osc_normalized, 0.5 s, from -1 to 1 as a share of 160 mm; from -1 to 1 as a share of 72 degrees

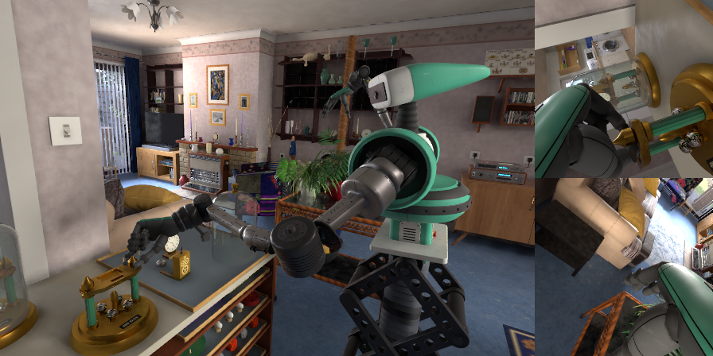R 379 -425 1323, -1 -1 -100, 100 -1 -1, 96, tips 15 -12 123, 21 106 124, 4 106 125, -13 107 122, -28 104 102. L 552 547 954, -13 86 -50, -99 -15 0, 5, tips 17 -33 124, 15 -62 126, 7 -45 63, -10 -43 56, -22 -42 51. Base. Camera -65 957 1332, 49 -84 -22, -86 -51 4

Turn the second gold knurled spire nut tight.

[0.000, 0.000, 0.000, 0.000, 0.000, 0.000, -1.00, 0.000, 0.000, 0.000, 0.000, 0.000, 0.000, 0.000, 0.000, 0.000, 0.000, 0.000, 0.000, 0.000, 0.000, 0.000, -0.006, -0.006, -0.001, 0.000, -0.001, -0.123, 1.00, -0.002, 0.022, 0.014, 0.004, -0.016, 0.009, 0.000, 0.000, 0.000, 0.000, 0.000, 0.000, 0.000, 0.000, 0.000, 0.000, -0.001, -0.001]
